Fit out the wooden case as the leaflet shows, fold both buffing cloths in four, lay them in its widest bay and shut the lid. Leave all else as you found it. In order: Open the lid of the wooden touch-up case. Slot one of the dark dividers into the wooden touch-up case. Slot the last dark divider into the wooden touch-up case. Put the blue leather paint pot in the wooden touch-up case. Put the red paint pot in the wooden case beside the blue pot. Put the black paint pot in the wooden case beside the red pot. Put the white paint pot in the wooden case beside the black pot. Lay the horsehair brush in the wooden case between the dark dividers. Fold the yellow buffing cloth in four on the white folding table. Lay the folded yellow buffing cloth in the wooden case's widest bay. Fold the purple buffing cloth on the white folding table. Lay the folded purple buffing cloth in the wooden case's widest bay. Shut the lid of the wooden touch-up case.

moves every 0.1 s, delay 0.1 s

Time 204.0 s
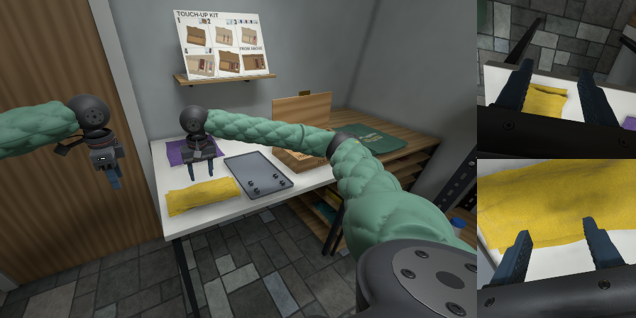C533 R467615385500600501409501460060e591582387 L409597361500600500460500591050e334549259 E465532

R500531500500500501500
R500524499 L499498498
R500516499
R499507498
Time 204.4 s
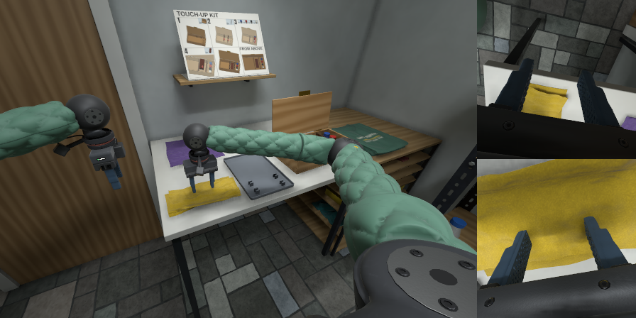C533 R467625386500600500409500459060e592585386 L408597361500600500459500591050e334549259 E465532

hold
R500498499
hold
hold
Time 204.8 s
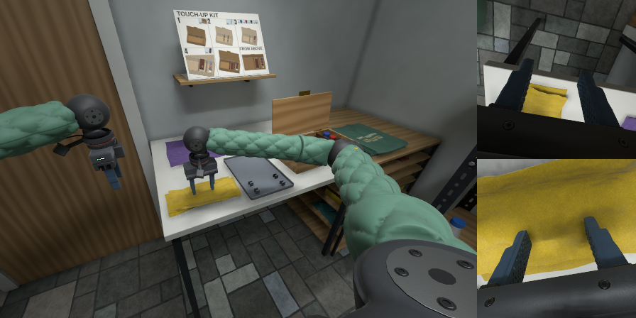C533 R467627385500600500409500459060e593586385 L408597361500600500459500591050e334549259 E465532

hold
R499501499
R499505499500500499500
R500507499
R500506498
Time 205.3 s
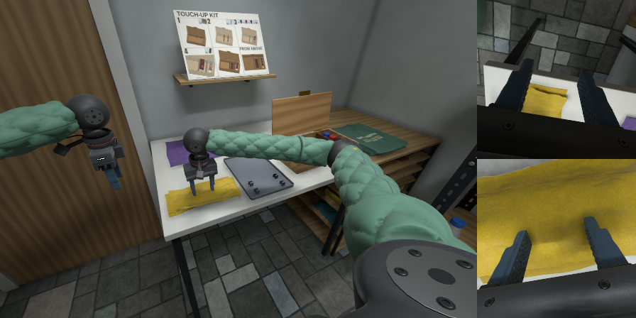C533 R467629386500600500409501460060e592587385 L408597361500600500459500591050e334549259 E465532

R500505498
R499503498
R500502499
R500501499
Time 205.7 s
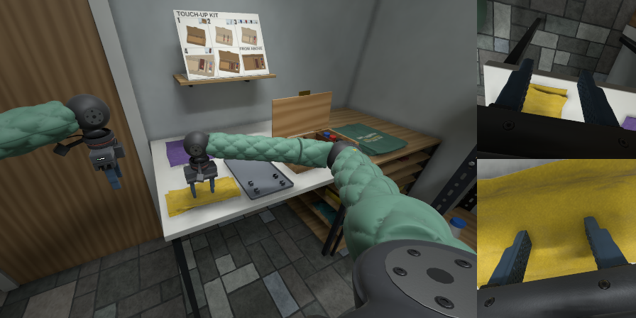C533 R467631385500600500409501459060e592588385 L408597361500600500460500591050e334549259 E465532

R500502499
hold
R500502499500500500495
hold
